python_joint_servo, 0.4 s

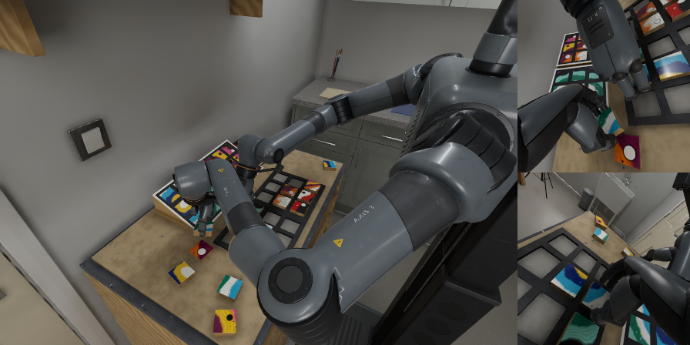R joints 57 17 -71 86 67 -57 -17, 482 154 56, 0 -10 -99, -1 99 -10, 52, tips 16 13 124, 27 81 125, 6 81 125, -14 43 56. L joints 30 62 -43 104 70 -61 -24, 553 252 74, -3 24 -97, -48 85 23, 45, tips 17 -16 123, 26 -78 124, 6 -77 124, -13 -41 59. Torso joints 784. Base. Camera 186 631 645, 37 -71 -60, -88 -48 3
right.servo_j([0.988, 0.300, -1.237, 1.501, 1.170, -0.990, -0.300])
right.gripper.move(0.052)
right.move_thumb(0.016, 0.013, 0.124)
right.move_index(0.027, 0.081, 0.125)
right.move_middle(0.006, 0.081, 0.125)
right.move_ring(-0.014, 0.043, 0.056)
left.servo_j([0.528, 1.078, -0.750, 1.824, 1.224, -1.070, -0.413])
left.gripper.move(0.045)
left.move_thumb(0.017, -0.016, 0.123)
left.move_index(0.026, -0.078, 0.124)
left.move_middle(0.006, -0.077, 0.124)
left.move_ring(-0.013, -0.041, 0.059)
torso.move(0.784)
base.move(0.000, 0.000, 0.000)

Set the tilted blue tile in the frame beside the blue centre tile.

right.servo_j([0.882, 0.470, -1.196, 1.759, 0.998, -0.964, -0.048])
right.gripper.move(0.061)
right.move_thumb(0.016, 0.008, 0.124)
right.move_index(0.027, 0.086, 0.125)
right.move_middle(0.006, 0.086, 0.125)
right.move_ring(-0.013, 0.041, 0.063)
left.servo_j([0.417, 1.106, -0.608, 1.787, 1.494, -0.935, -0.617])
left.gripper.move(0.030)
left.move_thumb(0.017, -0.029, 0.121)
left.move_index(0.025, -0.070, 0.123)
left.move_middle(0.006, -0.071, 0.122)
left.move_ring(-0.013, -0.041, 0.058)
base.move(0.000, 0.000, 0.001)
